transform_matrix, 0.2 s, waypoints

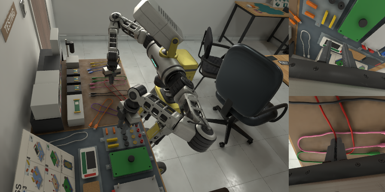R 298 -206 25, 0 0 -100, 98 20 0, 3. L 354 299 185, 25 7 -97, -25 97 0, 26. Base. Camera 523 797 902, -32 -65 -69, -94 30 15
right matrix: -0.203 0.979 -0.004 0.298 0.979 0.203 0.001 -0.206 0.002 -0.003 -1.000 0.025; gripper: 0.003
left matrix: -0.934 -0.254 0.251 0.354 -0.245 0.967 0.065 0.299 -0.259 -0.001 -0.966 0.185; gripper: 0.026
base: 0.000 0.000 0.000

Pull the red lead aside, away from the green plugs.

right matrix: -0.211 0.977 -0.004 0.295 0.977 0.211 0.000 -0.181 0.001 -0.004 -1.000 0.047; gripper: 0.000
left matrix: -0.934 -0.254 0.251 0.354 -0.245 0.967 0.065 0.300 -0.259 -0.001 -0.966 0.185
